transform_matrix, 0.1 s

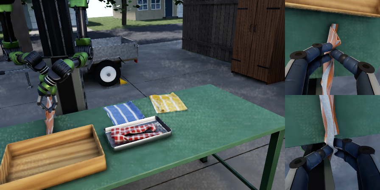R 268 -24 185, 5 -15 -99, 27 -95 16, 0, tips 0 -6 142, 12 7 144, -12 9 145. L 487 38 185, 5 -16 -99, 27 -95 17, 0, tips 0 6 143, 12 -8 145, -12 -8 145. Base. Camera 1563 445 673, -92 9 -39, 11 99 -5
right matrix: 0.962 0.269 0.053 0.268 0.274 -0.949 -0.154 -0.024 0.009 0.163 -0.987 0.185; gripper: 0.000; thumb: 0.000 -0.006 0.142; index: 0.012 0.007 0.144; middle: -0.012 0.009 0.145
left matrix: 0.961 0.274 0.046 0.487 0.278 -0.947 -0.160 0.038 0.000 0.166 -0.986 0.185; gripper: 0.000; thumb: 0.000 0.006 0.143; index: 0.012 -0.008 0.145; middle: -0.012 -0.008 0.145
base: 0.000 0.000 0.000

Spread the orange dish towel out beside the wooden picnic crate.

right matrix: 0.959 0.273 0.082 0.260 0.284 -0.934 -0.216 0.004 0.018 0.230 -0.973 0.161; thumb: 0.000 0.001 0.139; index: 0.012 0.002 0.142; middle: -0.012 0.002 0.142
left matrix: 0.961 0.271 0.062 0.479 0.278 -0.934 -0.224 0.067 -0.003 0.232 -0.973 0.162; thumb: 0.000 -0.003 0.139; index: 0.012 -0.001 0.142; middle: -0.012 0.000 0.142
